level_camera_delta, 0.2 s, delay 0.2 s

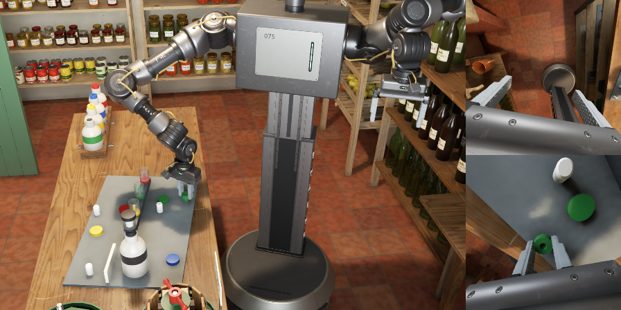R -163 1147 1466, 0 100 0, -87 0 49, 30. L 446 684 1206, 0 100 0, -97 0 24, 110. Base. Camera 1187, 0 55 83, 100 -1 0

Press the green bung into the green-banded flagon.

R465458528500500500487 L500500500 B500500500
